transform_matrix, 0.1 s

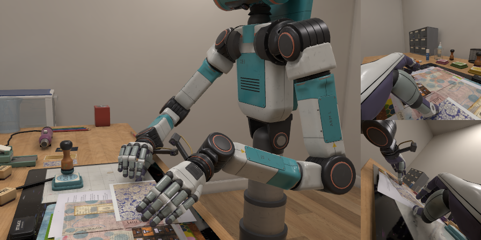R 464 120 29, 34 69 -64, 28 58 77, 15, tips 15 33 122, 21 63 123, 4 63 122, -12 63 120, -28 66 108. L 495 353 51, 77 8 -64, -26 -87 -42, 93, tips 17 9 122, 21 -103 119, 4 -105 123, -13 -106 119, -28 -102 98. Camera 623 926 332, -32 -93 -18, -95 32 1
right matrix: -0.901 0.275 0.335 0.464 0.434 0.578 0.691 0.120 -0.004 0.768 -0.640 0.029; gripper: 0.015; thumb: 0.015 0.033 0.122; index: 0.021 0.063 0.123; middle: 0.004 0.063 0.122; ring: -0.012 0.063 0.120; little: -0.028 0.066 0.108
left matrix: 0.587 -0.263 0.766 0.495 -0.492 -0.867 0.080 0.353 0.642 -0.424 -0.638 0.051; gripper: 0.093; thumb: 0.017 0.009 0.122; index: 0.021 -0.103 0.119; middle: 0.004 -0.105 0.123; ring: -0.013 -0.106 0.119; little: -0.028 -0.102 0.098

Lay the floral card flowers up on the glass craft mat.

right matrix: -0.901 0.276 0.335 0.469 0.434 0.578 0.691 0.129 -0.003 0.768 -0.641 0.030; gripper: 0.016; thumb: 0.015 0.032 0.122; little: -0.028 0.067 0.108
left matrix: 0.589 -0.262 0.765 0.495 -0.494 -0.866 0.083 0.353 0.640 -0.426 -0.639 0.050; thumb: 0.014 0.011 0.122
